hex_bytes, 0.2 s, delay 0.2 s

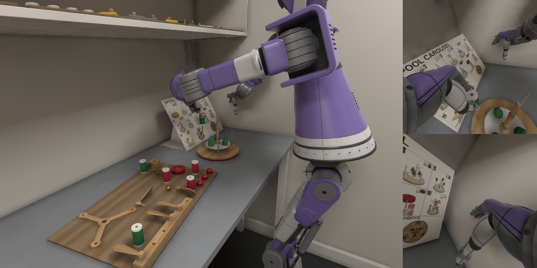R 184 329 1429, -5 91 42, -12 -42 90, 96, tips 15 -12 123, 21 106 124, 4 106 125, -13 107 122. L -14 311 1182, 39 92 7, 14 1 -99, 14, tips 15 -26 124, 15 -63 126, 7 -45 63, -10 -44 56. Base. Camera 501, -1 33 94, 100 4 0

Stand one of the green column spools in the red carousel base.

8008008008008008000008008008008008008008008008008008008007C38048A9800800800FFF800800800800800800800800800800800800800800800
